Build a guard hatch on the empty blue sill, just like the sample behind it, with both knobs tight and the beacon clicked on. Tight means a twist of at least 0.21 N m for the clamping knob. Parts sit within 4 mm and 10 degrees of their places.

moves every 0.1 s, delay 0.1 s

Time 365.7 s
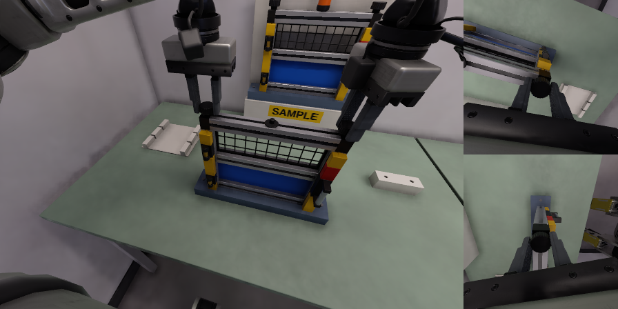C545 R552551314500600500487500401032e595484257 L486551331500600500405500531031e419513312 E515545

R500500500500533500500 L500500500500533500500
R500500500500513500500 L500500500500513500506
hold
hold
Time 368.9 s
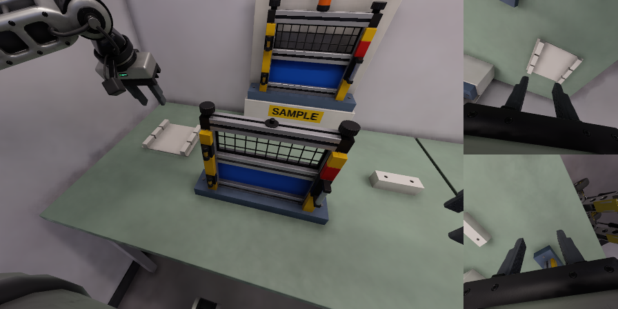C545 R596576278499600500442500419054e628525210 L446562359511592539401508509042e387523290 E515545

R538530469500505500500
R538531469499505499500 L500500500
R538531469499505499500e487521461
R538530469500505499500e484518464
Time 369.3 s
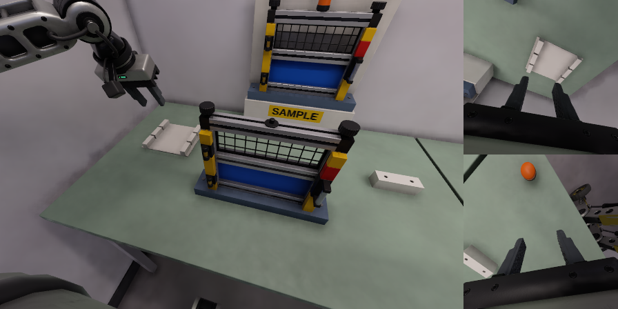C545 R611588267499600501436500423054e625536196 L446562359510591539401507509042e387524290 E515545

R538529470500505499500
R534526474500504500500
R527522477499503500500
R517513487500502499500
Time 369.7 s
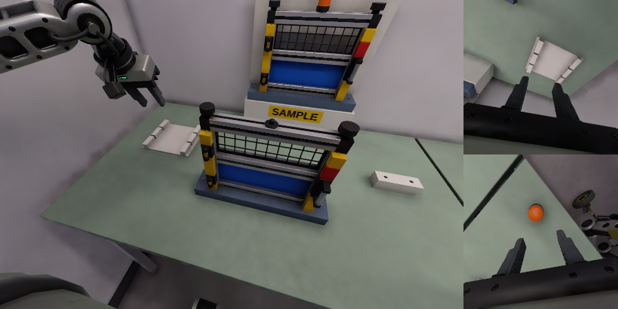C545 R628602252499600500431499428054e618543180 L446562359510591539401507509042e387524290 E515545

R507506495
hold
R500500500
hold
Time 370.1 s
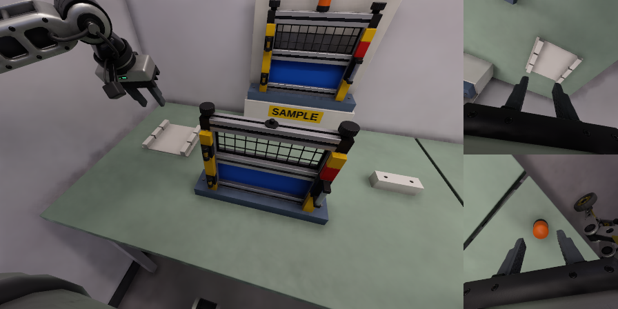C545 R631605250500600500430500429054e617544179 L446562359510591539401507509042e387524290 E515545

hold
R500513500e501502503
R500526501e504496506
R500529501e506489507
R500526500e506489508
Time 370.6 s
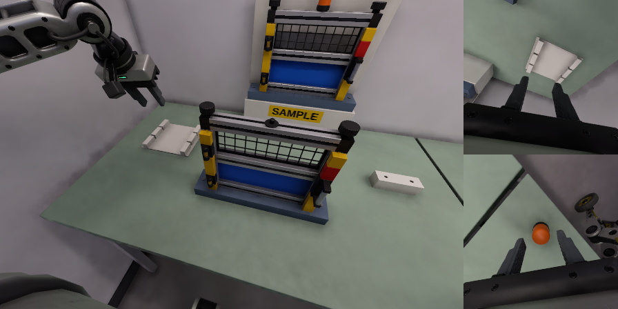C545 R631613250500600500430500429054e618541181 L446562359510591539401507509042e387524290 E515545

R499517500e504492505
R500508500e503493504
Re501498502
hold
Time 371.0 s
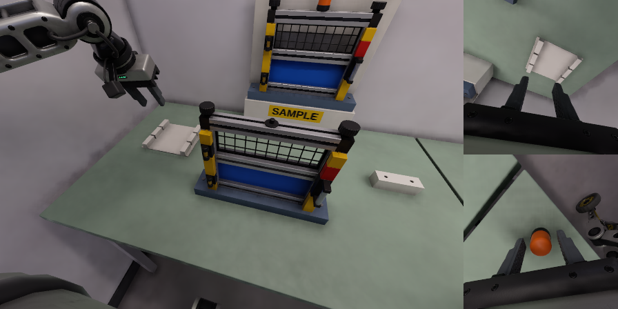C545 R631618250500600500430500429054e620539183 L446562359510591539401507509042e387523290 E515545

R500500500
hold
R500500500499500500460
R500500500499500500460
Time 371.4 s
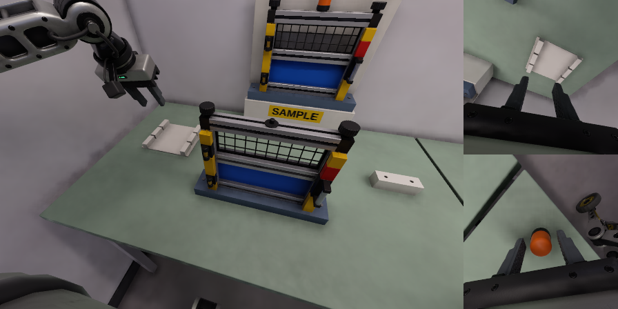C545 R631618250500600500430500429049e620539183 L446562359510591539401507509042e387523290 E515545

R500500500500500500467
hold
R499498500
R499486501
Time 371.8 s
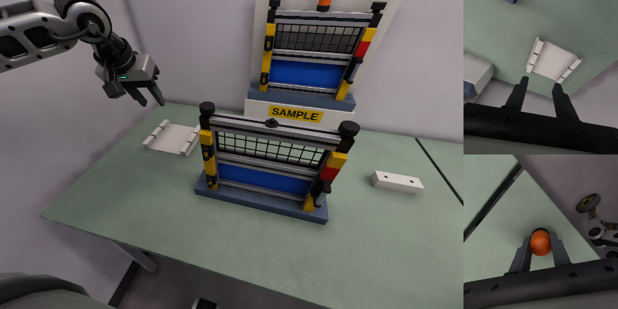C545 R631617250500600500430500429030e620539183 L446562359510591539401507509042e387524290 E515545

R496471503500499500500
R483462511500495500500
R470459520500491500500
R464459525500489500500
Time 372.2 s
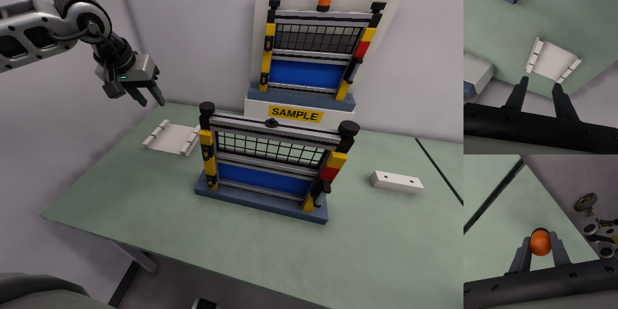C545 R624603255500600500435500424030e620538183 L446562359510591539401507509042e387524290 E515545

R462459525500489500500
R461459525500489501500
R461459525500488501500
R461459526500488501500
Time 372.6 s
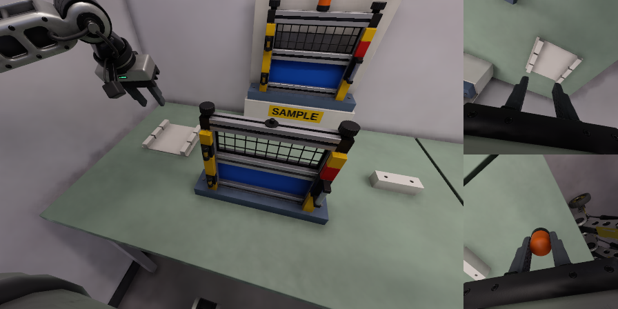C545 R607585266500600500449500414030e625533196 L446562359510591539401507509042e387524290 E515545

R461458526500488500500
R461458525500488500500
R461459525500489501500e501467546
R462459526500489501500e496464547
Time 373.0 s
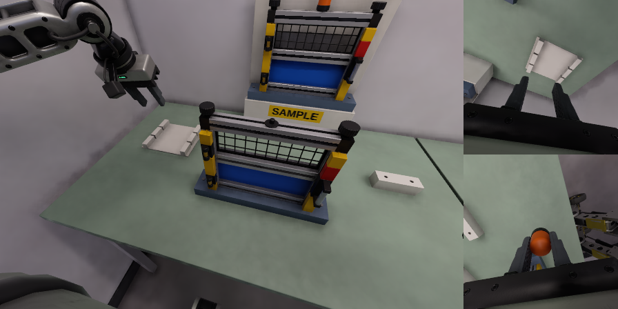C545 R592569275500600500463500407030e628526211 L446562359510591539401507509042e387523290 E515545

R462458526500489500500e491465547
R461460525500488501500e486467545
R461460526500488501500
R458464527500488500500
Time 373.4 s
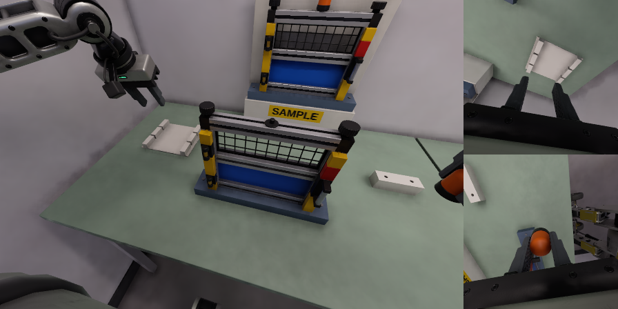C545 R573548288500600500482500402030e622507236 L446562359510591539401507509042e387523290 E515545

R455471529500488500500
R452481532500488501500
R450490533501488501500
R449497534501488500500
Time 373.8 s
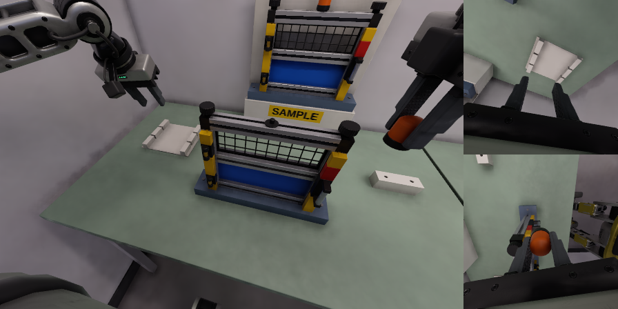C545 R556540299500600499497499400030e612499251 L446562359510591539401507509042e387523290 E515545

R448501534501488500500
R448504534501488501500e454495538
R450505534501489501500e453497533
R455504531501490500500
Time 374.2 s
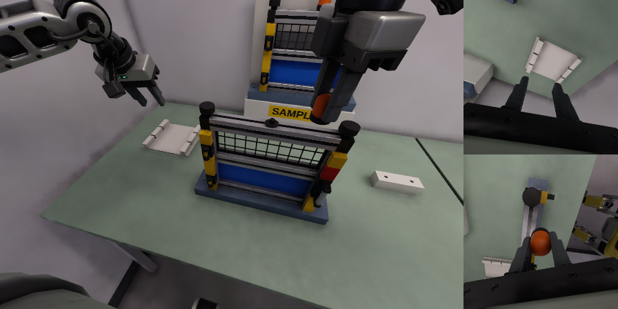C545 R533540313500600499516499401030e593495269 L446562359510591539401507509042e387523290 E515545

R462504526501491500500
R477502516
R491501507501498500500
hold
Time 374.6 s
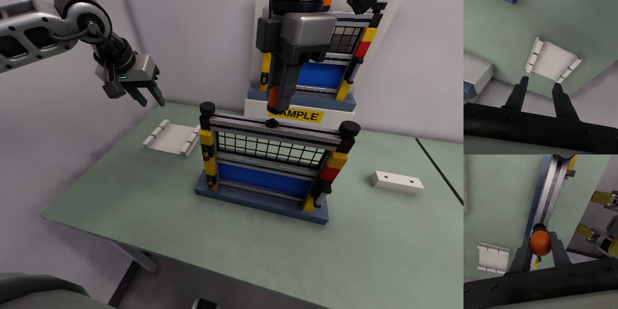C545 R519541322500600500525500403030e576496278 L446562359510591539401507509042e387523290 E515545

R501501501
hold
hold
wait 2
R500507500499500501500
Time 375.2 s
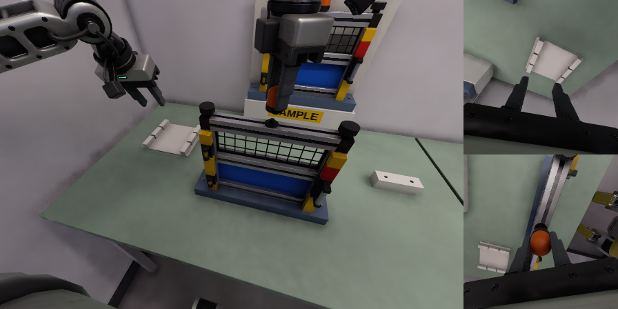C545 R519541322500600500526500403030e576496279 L446562359510591539401507509042e387524290 E515545

R500514500
R500514500
R500510500
R500508500
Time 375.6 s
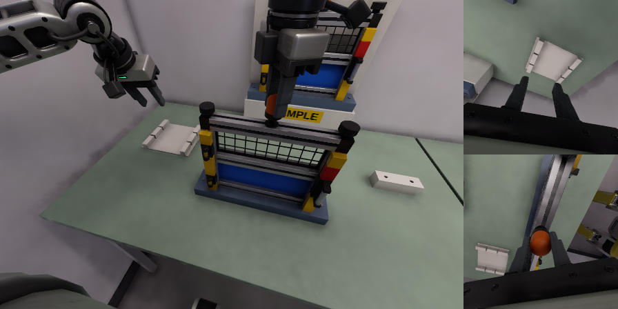C545 R519546322499600499526499403030e577498280 L446562359510591539401507509042e387524290 E515545

R500507500
R500504500
hold
hold
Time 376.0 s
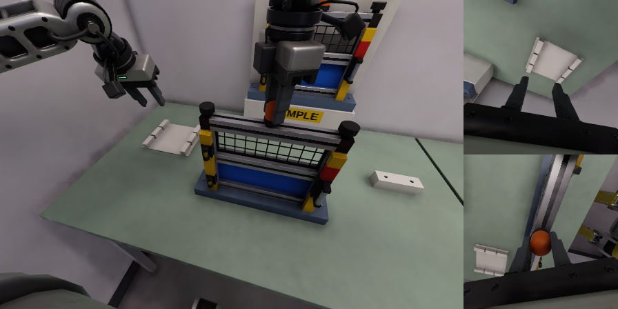C545 R519548323499600499526500403030e577499280 L446562359510591539401507509042e387524290 E515545

R500505500
R500509500
R500511500
R500513500
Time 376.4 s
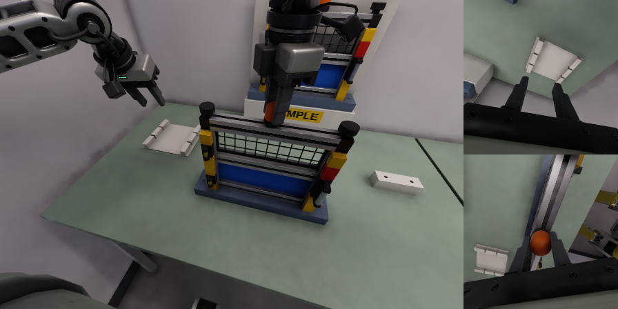C545 R519549323499600500526500403030e578499280 L446562359510591540401507509042e387524290 E515545

hold
hold
R500508500
R500503500
R500500500
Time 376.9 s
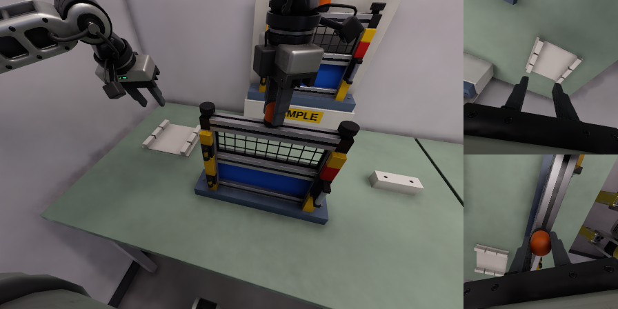C545 R519549323499600500526500403030e577499280 L446562359510591539401507509042e387524290 E515545

R500497500
hold
hold
R500497500500500500513
hold
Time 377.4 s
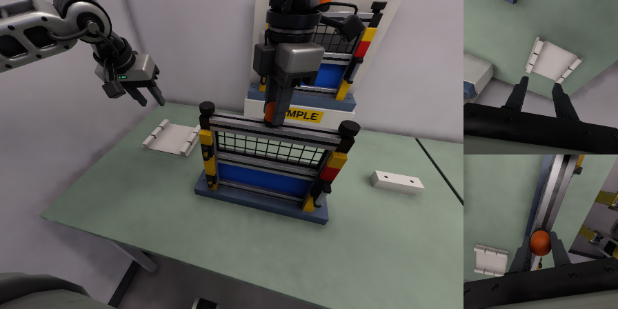C545 R519549323499600500526500403038e577499280 L446562359510591539401507509042e387523290 E515545

hold
hold
R500494500
R500483500
